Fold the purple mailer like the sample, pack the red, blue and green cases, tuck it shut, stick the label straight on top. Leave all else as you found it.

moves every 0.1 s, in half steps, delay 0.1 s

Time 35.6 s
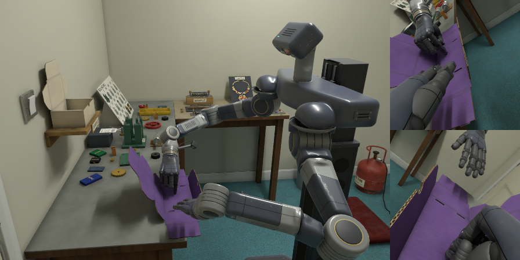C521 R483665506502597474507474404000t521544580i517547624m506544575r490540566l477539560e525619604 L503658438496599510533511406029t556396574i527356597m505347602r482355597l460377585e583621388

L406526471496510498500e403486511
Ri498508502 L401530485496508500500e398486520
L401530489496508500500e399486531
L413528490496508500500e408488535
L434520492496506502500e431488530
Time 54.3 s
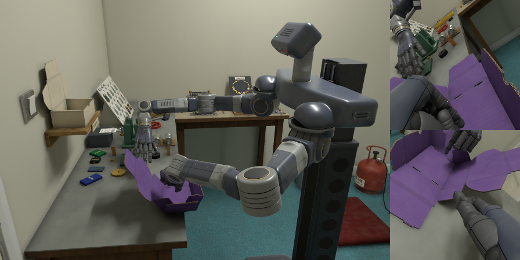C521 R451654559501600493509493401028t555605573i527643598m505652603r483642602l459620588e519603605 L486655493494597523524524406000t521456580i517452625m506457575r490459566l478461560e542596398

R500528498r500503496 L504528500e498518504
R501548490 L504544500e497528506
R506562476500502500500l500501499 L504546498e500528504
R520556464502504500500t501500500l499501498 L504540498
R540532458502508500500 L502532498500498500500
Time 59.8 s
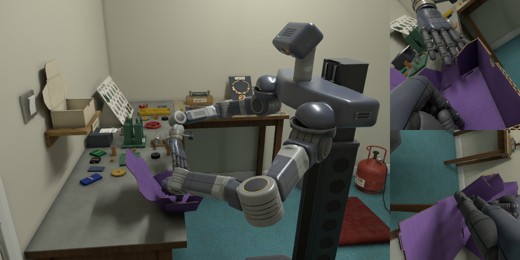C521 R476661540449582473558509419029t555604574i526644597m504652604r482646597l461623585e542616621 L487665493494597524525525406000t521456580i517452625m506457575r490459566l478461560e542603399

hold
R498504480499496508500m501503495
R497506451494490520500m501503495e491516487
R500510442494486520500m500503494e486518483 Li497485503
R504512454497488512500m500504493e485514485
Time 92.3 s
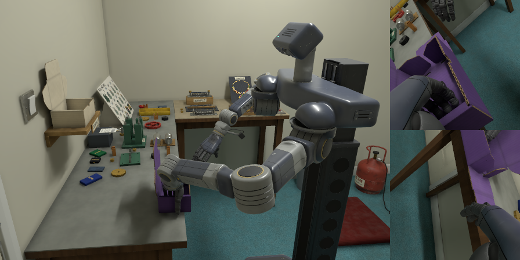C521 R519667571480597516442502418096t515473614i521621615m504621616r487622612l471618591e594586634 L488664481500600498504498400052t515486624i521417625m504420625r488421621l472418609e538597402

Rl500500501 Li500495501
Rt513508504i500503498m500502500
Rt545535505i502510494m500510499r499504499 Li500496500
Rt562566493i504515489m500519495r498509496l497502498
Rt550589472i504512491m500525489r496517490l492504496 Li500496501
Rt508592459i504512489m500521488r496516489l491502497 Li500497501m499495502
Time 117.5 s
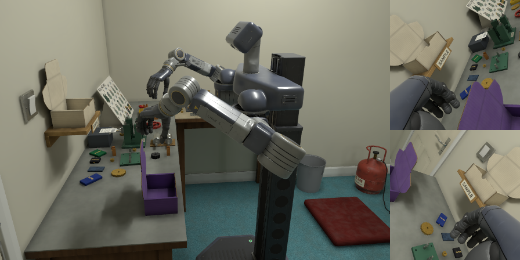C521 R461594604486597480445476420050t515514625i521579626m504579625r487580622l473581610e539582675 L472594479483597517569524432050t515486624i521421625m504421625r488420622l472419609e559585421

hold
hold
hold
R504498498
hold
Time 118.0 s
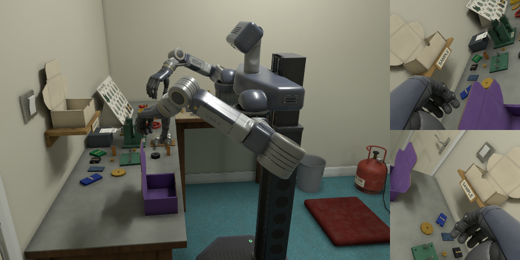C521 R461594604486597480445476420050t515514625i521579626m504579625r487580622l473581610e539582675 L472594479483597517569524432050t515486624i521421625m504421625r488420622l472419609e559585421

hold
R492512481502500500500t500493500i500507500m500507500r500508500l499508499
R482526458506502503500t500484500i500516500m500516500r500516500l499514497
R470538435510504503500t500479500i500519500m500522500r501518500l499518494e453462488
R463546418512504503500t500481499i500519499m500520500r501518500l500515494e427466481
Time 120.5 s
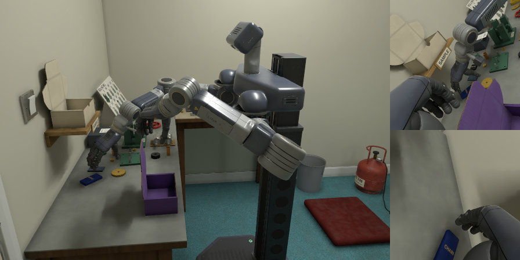C521 R409647533479596517437500422096t515488623i521605624m504606626r488607621l472603603e470588615 L472594479483597517569524432050t515486624i521421625m504421625r488420622l472419609e559585421

R456526498
R456524496
R460522496
R468520499
R482510500
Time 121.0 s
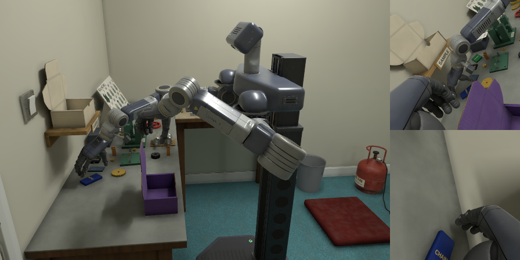C521 R396655531479596517437500422096t515488623i521605624m504606626r488607621l473603603e468596605 L472594479483597517569524432050t515486624i521421625m504421625r488420622l472419609e559585421

R496502502
hold
hold
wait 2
R500496502
hold
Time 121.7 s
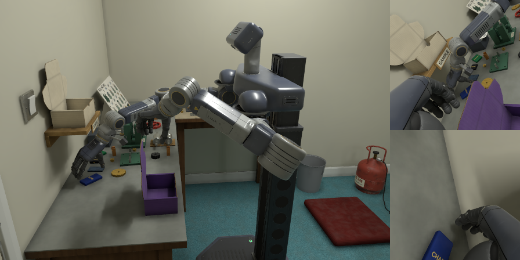C521 R394656531478596517437500422096t515488623i521605624m504606626r488607621l473603603e468597605 L472594479483597517569524432050t515486624i521421625m504421625r488420622l472419609e559585421

hold
hold
R504514502
R504530504e500508496
R502532504e501508494
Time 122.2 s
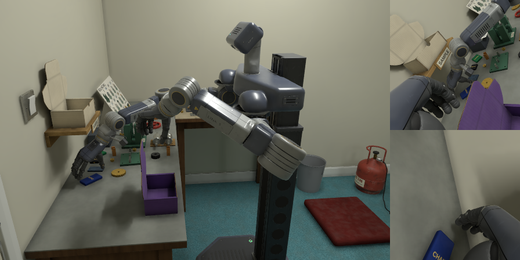C521 R394659531479596517437500422096t515488623i521605624m504606626r488607621l473603603e468598604 L472594479483597517569524432050t515486624i521421625m504421625r488420622l472419609e559585421

R502524502e501514494
R502522500
R502516500
R502508502
hold
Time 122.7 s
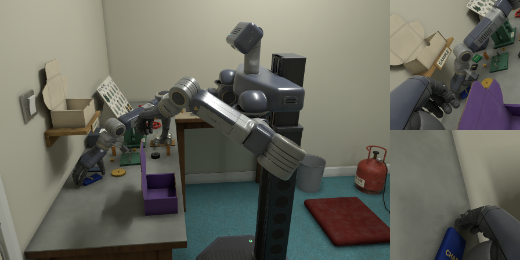C521 R394664531478596517437500422096t515488623i521605624m504606626r488607621l472603603e469600604 L472594479483597517569524432050t515486624i521421625m504421625r488420622l472419609e559585421

hold
hold
Rt500503501i500493501m500496500r500495500l500496502 L515498489500496500500
Rt500511501i500485501m500488499r500487500l500490505 L530498475500490500500
Rt500511501m500489500r500487500l500491504 L550498460500482500500
Rt500511500i500494500m500489500r500494500 L561498449500478500500e567540510
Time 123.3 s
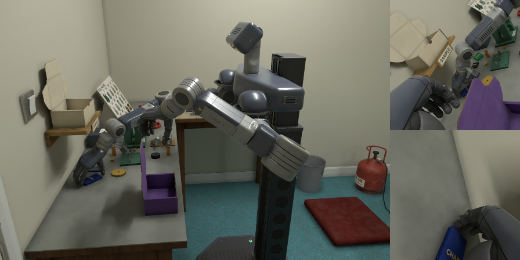C521 R394664531479596517437500422086t515495625i521594625m504598625r488598621l473595607e469600604 L476594475483597516572524435050t515486624i521421625m504421625r488420622l472419609e568588422

Rt500498500i500500501m500495500r500495500 L565498444500478500500e551564513
Rt500504501i500495501m499500500r500494500l500497501 L561500445500478500500e535566515
Rt500514502i500491501m500499500 L546500458498482500500e517552512
Rt500523501i500488500m500497500 L532500475498488498500e503536506
Rt501524501i499487500m500495500 L517498490e496522500
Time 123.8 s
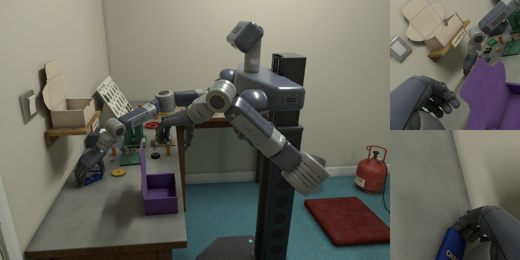C521 R394664531478596517437500422082t515497624i521592626m504594625r488589621l473590609e469600604 L490594461479597513583524450050t515486624i521421625m504421625r488420622l472419609e577601425

R502494502m500494500 Le496506498
R504474502t501521500 L500498502500500500500
R508452505
R531440515
R558440527e504454561
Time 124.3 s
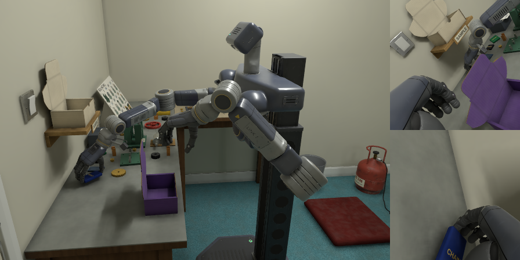C521 R395659531478596517437500422080t515499625i521593625m504594625r488588621l473590609e468598605 L492594460480597512584524452050t515486624i521421625m504421625r488420622l472419609e577604426

R575442539
R583446542
R587448540e520458566
R587450538502498498500e524456562
R591456534500494498500e528466563
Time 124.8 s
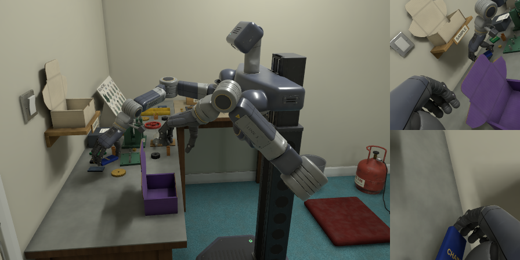C521 R414644540478596517437499422080t515499624i521594625m504594625r488588621l473590609e472586624 L492594460480597512584524452050t515486624i521421625m504421625r488420622l472419609e577604426

R598462531498488498500e531472559
R602472523498480498500e533480559
R605480518498476498500e531488551
R605486514496474498500e532496547
R606488510496472498500e532498547
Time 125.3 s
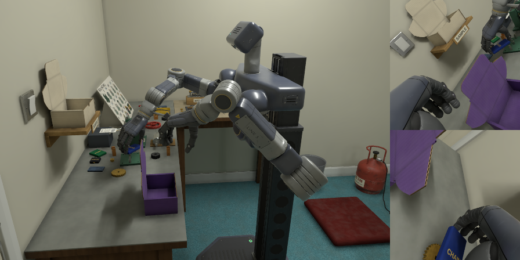C521 R442635547476596512451498413080t515499624i521594625m504594625r488588621l473590609e482579643 L492594460480597512584524452050t515486624i521421625m504421625r488420622l472419609e577604426

R608488510496470500500e532500541
R606488506496470500500e529502537
R598492487498468498500e509502513
R586496462500466498500e483502484
R557504431502468500500e455502446 L502500500
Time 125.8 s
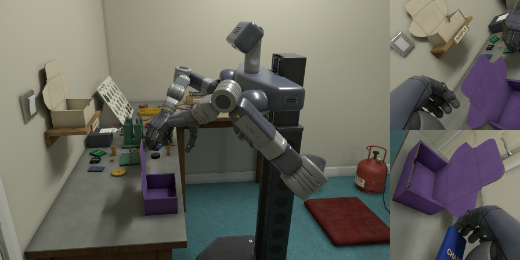C521 R470632546475597502477496403080t515499624i521594625m504594625r488588621l473590609e486579648 L492594460480597512584524452050t515486624i521421625m504421625r488420622l472419609e577604426

R526508408502472502500e440502412
R509512396502474502500e441504398
R504512396504476502500e449506395
R501512400504480502500e459510396
R499516405502482502500i500485501e471514401
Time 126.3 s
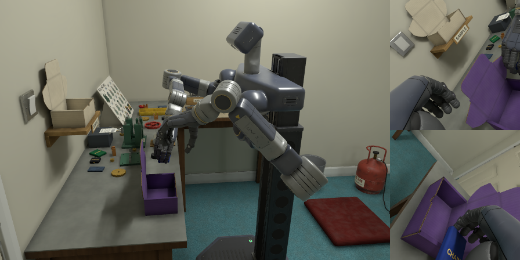C521 R475635520473596499502499400080t515499624i521594625m504594625r488588621l473590609e472580621 L492594460480597512584524452050t515486624i521421625m504421625r488420622l472419609e577604426

R494528413500486500500e480520412
R489536423500492500500e485532424
R485548440e492534437
R486560457e496536453
R492568477498500502500e496544474
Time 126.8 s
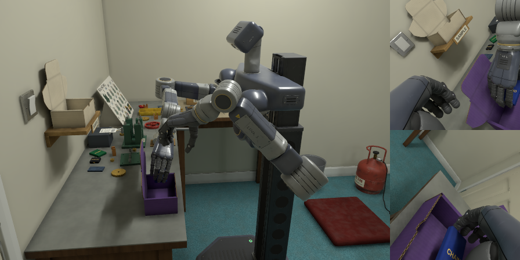C521 R472646499473596498511501401080t515499624i521594625m504594625r488588621l473590609e468587601 L492594460480597512584524452050t515486624i521421625m504421625r488420622l472419609e576604426

R499568494e499538488
R500560502
R502546504
R502530502
R502522502
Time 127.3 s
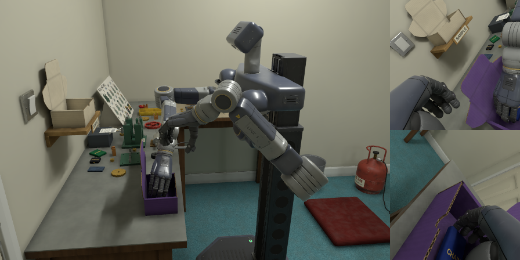C521 R471661497472596497511500401080t515499624i521593625m504594625r488588621l473590609e468596599 L492594460480597512584524452050t515486624i521421625m504421625r488420622l472419609e577604426

R502510502
hold
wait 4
L502498504
hold
hold
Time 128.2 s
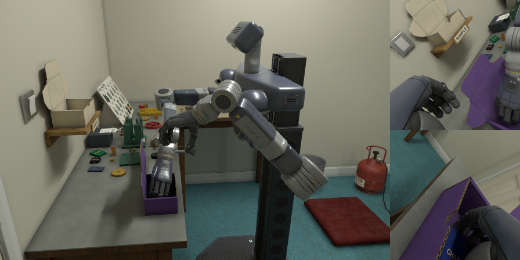C521 R471663497472596497511500401080t515499624i521593625m504594625r488588621l473590609e468597599 L492594460480597512584524452050t515486624i521421625m504421625r488420622l472419609e577604426

hold
Rt500510501i500492501m500497500
Rt500501500i500499500m500499500
Rt500498500i500501500m500501500r500502500l500502500
Rt500498500i500503500m500503500r500503500
Rt500497500i500504500m500504500r500505500l500504499
Rt500494500i500504501m500507500r500510500l500507497
Rt500495500r500510500l500508497
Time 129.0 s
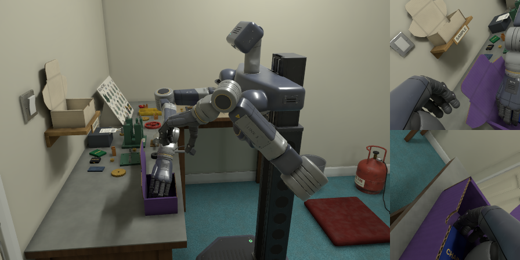C521 R471663497472596497511500401088t515495624i521598625m504598625r488592621l473592608e468597599 L492594460480597512584524452050t515486624i521421625m504421625r488420622l472419609e577604426

Ri500503500r500508500l499508496
Rr500505500
hold
hold
hold
R502486502
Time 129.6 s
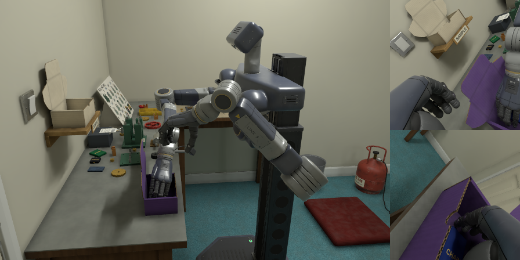C521 R471663497472596497511500401096t515491624i522601626m504603625r488603622l473599605e468597599 L492594460480597512584524452050t515486624i521421625m504421625r488420622l472419609e577604426

R502462502
R502438502e497462506
R502420502e499452506
R509414515e500454518
R516418540e505452537
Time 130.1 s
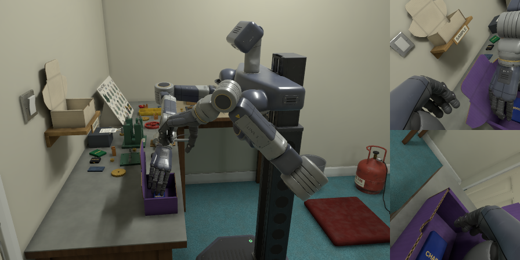C521 R471649497472596497511500401096t515491624i522601626m504603625r488603622l473599605e468590600 L492594460480597512584524452050t515486624i521421625m504421625r488420622l472419609e577604426

R522426562
R523434580498504498500 L502498504
R514440590496508496500e520472592
R501450597494514495500e529480601
R491454600493518493500e540490610
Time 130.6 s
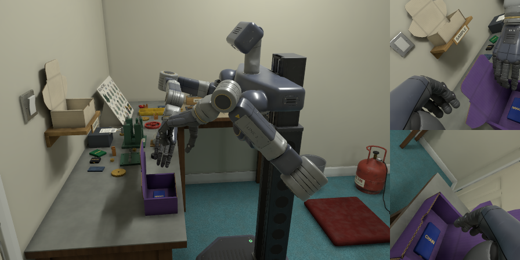C521 R475629519474596496505497400096t515491624i522601626m504603625r488603622l473599605e473578624 L492594460480597512584524452050t515486624i521421625m504421625r488420622l472419609e577604426

R485458601491520493500e550502609
R483458601491522493500e560506608
R483458601491522493500e569512603
R483460601491520493500e576520593
R483460601491520493500e583524586
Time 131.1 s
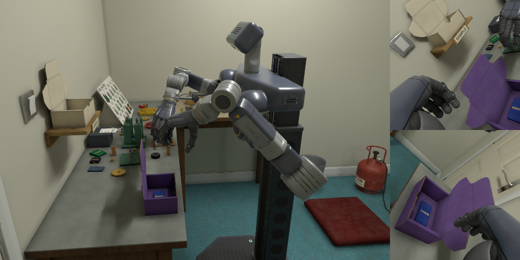C521 R471618546478597491486488402096t515491624i522601626m504603625r488603622l473599605e490580653 L492594460480597512584524452050t515486624i521421625m504421625r488420622l472419609e577604426

R483458603493520493500e585526576
R481458601493522491500e583530564
R481458601491522491500e582532552
R481458601491520493500e579530541
R483458601491520493500e575526533
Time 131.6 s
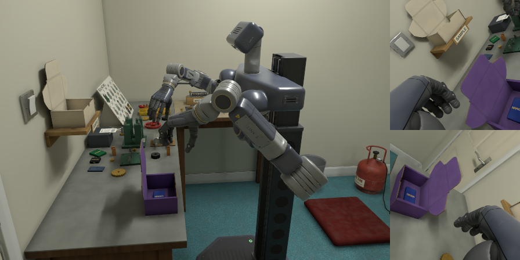C521 R466607573483598486466481408096t515491624i522601626m504603625r488603622l473599605e514588669 L492594460480597512584524452050t515486624i521421625m504421625r488420622l472419609e577604426

R483458601491522493500e566522526
R481458599491522493500e560516520
R481458599493520493500e551512515
R484464587493518493500e535506507
R490474563494514495500e526498504
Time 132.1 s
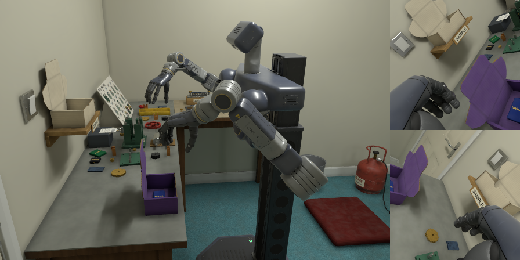C521 R461596599486597481448476418096t515491624i522601626m504603625r488603622l473599605e529593674 L492594460480597512584524452050t515486624i521421625m504421625r488420622l472419609e577604426

R495484538498508498500
R499492516
hold
R502500498500500500500
hold
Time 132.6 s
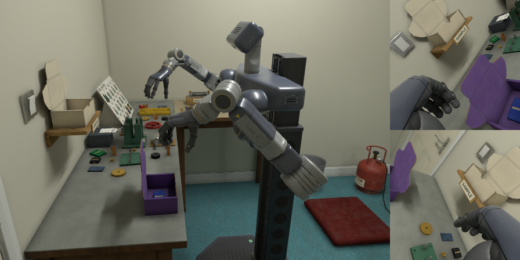C521 R460594604486597480445476420096t515491624i522601626m504603625r488603622l473599605e531593675 L492594460480597512584524452050t515486624i521421625m504421625r488420622l472419609e576604426

hold
hold
hold
R502500498
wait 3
E492499
E469496
E437491
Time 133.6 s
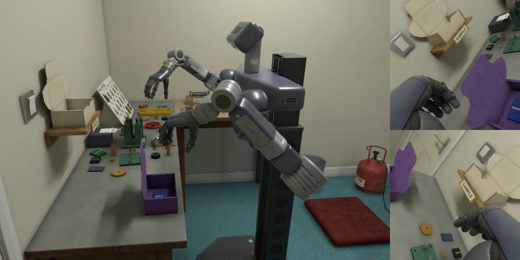C521 R460594603486597480445476420096t515491624i522601626m504603625r488603622l473599605e531593675 L492594460480597512584524452050t515486624i521421625m504421625r488420622l472419609e577604426

E404486
E381482
E372480
E379481
E402485
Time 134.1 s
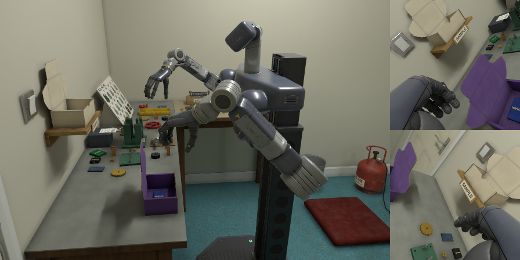C521 R460594603486597480445476420096t515491624i522601626m504603625r488603622l473599605e531593675 L492594460480597512584524452050t515486624i521421625m504421625r488420622l472419609e577604426

E437491
hold
hold
hold
hold
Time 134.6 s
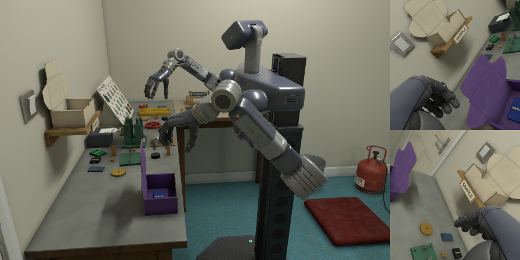C521 R460594603486597480445476420096t515491624i522601626m504603625r488603622l473599605e531593675 L492594460480597512584524452050t515486624i521421625m504421625r488420622l472419609e576604426

hold
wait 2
B501497499
B502490497
B504481493
B506473490
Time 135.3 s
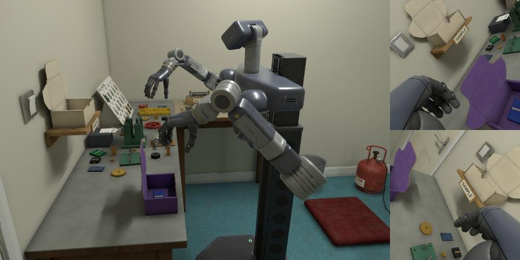C521 R460594605486597481444476420096t515491624i522601626m504603625r488603622l473599605e531593679 L491594462480597513584524451050t515486624i521421625m504421625r488420622l472419609e574604430

B508466488
B510458486
B511452483
B512447481
B513442480
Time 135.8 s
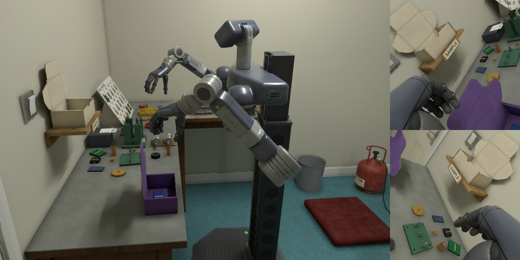C521 R456594633485597481440476424096t515491624i522601626m504603625r488603622l473599605e531593704 L479594489480597514581524447050t515486624i521421625m504421625r488420622l472419609e560604452

B514437478
B514434477
B514433476
B515432476
B515432476
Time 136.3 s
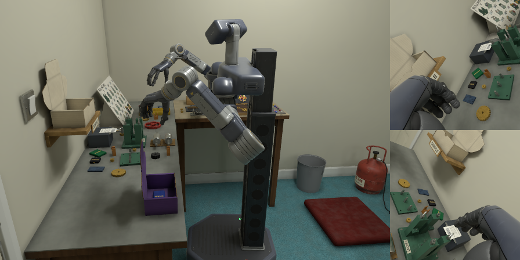C521 R454594678483597482434476429096t515491624i522601626m504603625r488603622l473599605e535593742 L464594532482597515576524440050t515486624i521421625m504421625r488420622l472419609e541604489

B515433477
B514436478
B513439479
B512443480
B512448481
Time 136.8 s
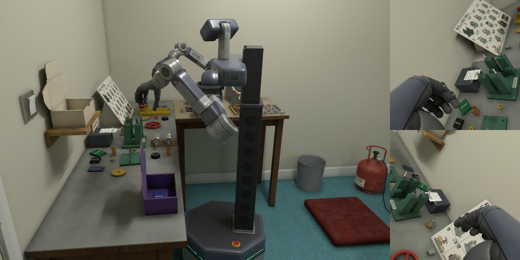C521 R455594722482597484428476435096t515491624i522601626m504603625r488603622l473599605e541593778 L453594576483597516571524434050t515486624i521421625m504421625r488420622l472419609e526604525

B511454483
B509460486
B507467489
B506475492
B504484494
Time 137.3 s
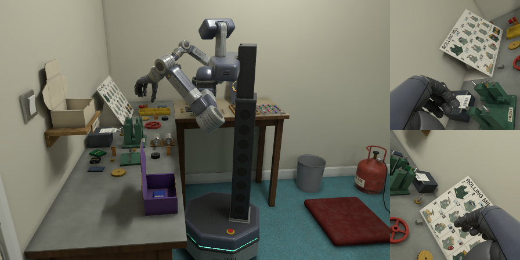C521 R458594750481597485424476439096t515491624i522601626m504603625r488603622l473599605e546593799 L448594604484597517567524430050t515486624i521421625m504421625r488420622l472419609e519604548

B502492497
hold
hold
hold
hold
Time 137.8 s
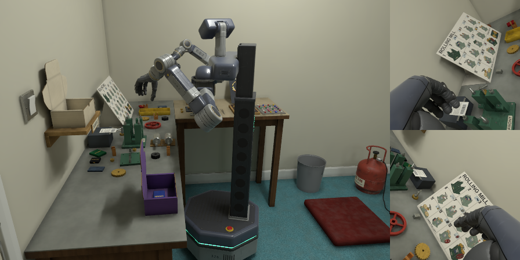C521 R459594753481597485424476440096t515491624i522601626m504603625r488603622l473599605e547593801 L447594607484597518567524429050t515486624i521421625m504421625r488420622l472419609e518604550

hold
hold
hold
hold
E503500
E519500
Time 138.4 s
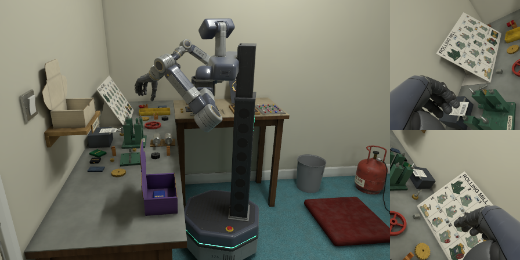C521 R458594753481597485424476440096t515491624i522601626m504603625r488603622l473599605e547593801 L447594607484597518567524429050t515486624i521421625m504421625r488420622l472419609e518604550

E549500
E583500
E613500
E631500
E635500
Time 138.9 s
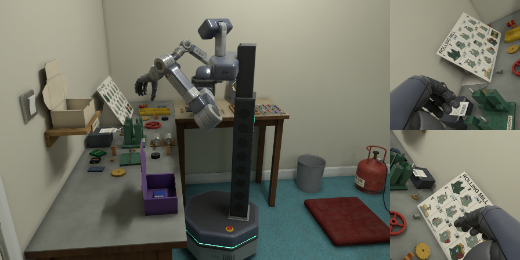C521 R458594753481597485424476440096t515491624i522601626m504603625r488603622l473599605e547593801 L447594607484597518567524429050t515486624i521421625m504421625r488420622l472419609e518604550

E623500
E598500
E562500
hold
hold
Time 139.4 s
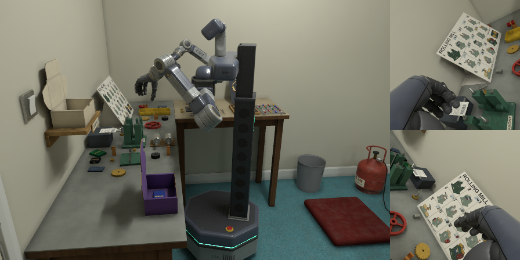C521 R458594753481597485424476440096t515491624i522601626m504603625r488603622l473599605e547593801 L447594607484597518567524429050t515486624i521421625m504421625r488420622l472419609e518604550

hold
hold
hold
hold
R485510514502502498500t500504501m500497500r500497500l499497502 L484510498498498500500t500502500i500498500m500497500r500497499l500497500e478508502
R467520530502506496500t500512501i499492500m500489500r500489500l500495503 L461520496494494499500t500511500i500489500m500489500r500489499l500489499e454522503
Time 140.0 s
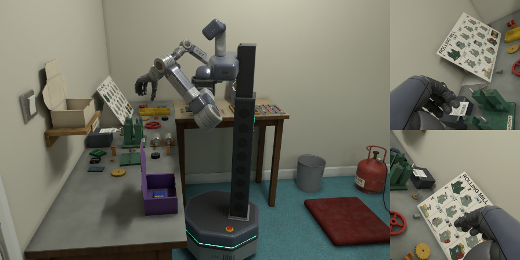C521 R457595754481597486424477440095t515492624i522601626m504602625r488603622l473598606e546593801 L446595607484597517567523430051t515486624i521420625m504420625r488420622l472418609e517605550

R449532546503510494500t500512500i499491500m500488500r500488500 L435532497492492497500t500519500i500484500m500481500r500483500l500484496e427526510
R436540557505512491500i500491499m500495500r500495500l500496502 L419540497489490495500t500516500i500486500m500485500r500485500e431516509
R430542562505512491500t500501499i500499499m500497500r500497500 L415544493487488495500i500491500e443500508
R432542562505512493500t500501500 L415544493488486497500e451490507
R432542562507512493500t499500500i500499500 L415544493488486499500i500499500e451488509
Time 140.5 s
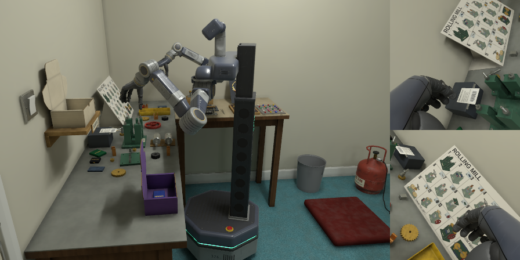C521 R440606770488599491416485448074t515503624i521592625m504591625r488591622l472592608e536592802 L424606605487599506575514435088t515505624i521402626m504402625r487402622l473404607e500607552

R432542562507514491500 L413544493488488497500e451484509
R430542562505514491500 L411544492488488497500
R430544562505512493500 L411544492488488497500
R432544562507512493500e434498487 L415546493490488499500
R434546559507512493500e432494483 L419548493490488499500
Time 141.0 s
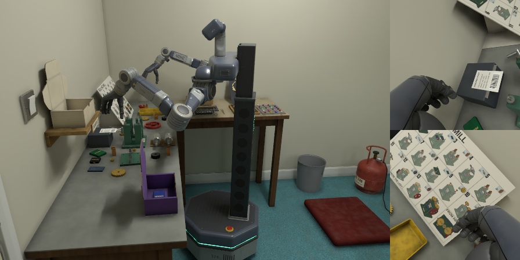C521 R421618787496600497410495457072t515504624i521590625m504590625r488591622l472592608e519591800 L400619603491599494582504442088t515505624i521402626m504402625r487402621l473404607e485604556

R440552555505510493500e436502481 L428556490490490499500
R447560548504508496500 L440564488492492501500
R458568539502506498500 L457572491
R469574529502504500500 L469576491498498500500e491530513
R477578525 L479578490e497528510
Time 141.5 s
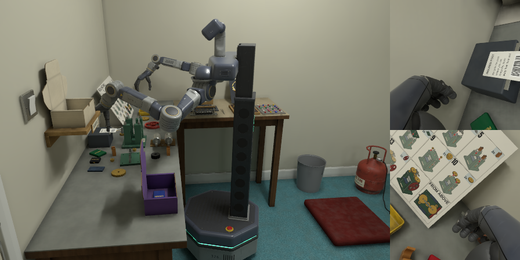C521 R408634799500600499407500463072t515504624i521590625m504590625r488591622l472592608e506594795 L386635601493599489585500447088t515505624i521402626m504402625r487402621l473404607e478608561

R478576522 L483574490
R484564516 L487562491
R489546509 L489546495
R496522504 L496522496
R500506502
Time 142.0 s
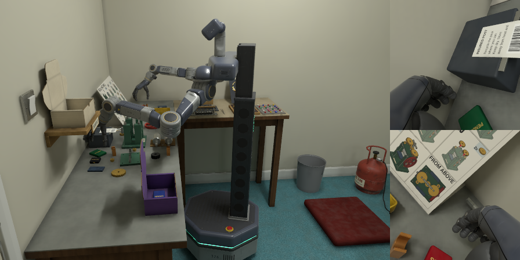C521 R403651803500600500407500463072t515504624i521590625m504590625r488591622l472592608e499603790 L381652599493599488585500447088t515505624i521402626m504402625r487402621l473404607e478616564

R502498500 L504498500
hold
hold
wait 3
R502496500 L502498498
hold
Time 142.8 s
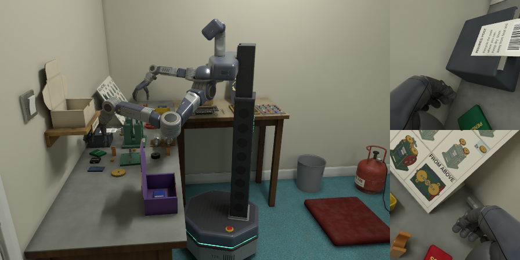C521 R403651804500600500407500464072t515504624i521590625m504590625r488591622l472592608e499603790 L381652599493599488585500447088t515505624i521402626m504402625r487402621l473404607e478616564

hold
hold
R504514498 L502520500
R504530500 L502540500
R504542502 L502546500
R504544500e497516494 L502540500e503516506
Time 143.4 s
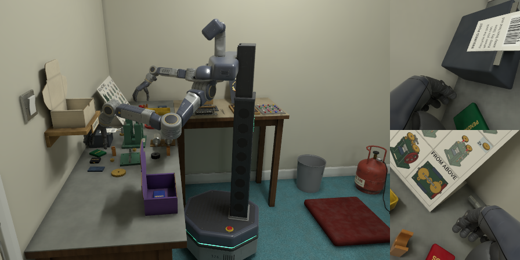C521 R403655804500600500407500464072t515504624i521590625m504590625r488591622l472592608e499606790 L381658599493599488585500447088t515505624i521402626m504402625r487402621l473404607e479620565

R504536500 L502532500e502510504
R504526500 L502524500
R504520498
R502514500 L502502500
R502508500
